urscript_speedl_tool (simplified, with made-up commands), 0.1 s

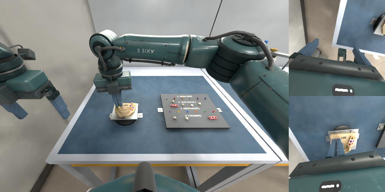R -98 289 304, 2 100 0, 99 -1 14, 4. L -276 229 197, 0 100 0, 100 0 0, 110. Base. Head 0 40. Camera 353, 0 64 77, 100 0 0

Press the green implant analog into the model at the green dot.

right: speedl(in_tool([0.000, 0.000, 0.000, 0.00, 0.00, 0.00]), a=5)
right: rq_move(211)
left: speedl(in_tool([0.000, 0.000, 0.000, 0.00, 0.00, 0.00]), a=5)
left: rq_move(0)
set_base([0.000, 0.000, 0.00])
set_head([0.00, 0.00])
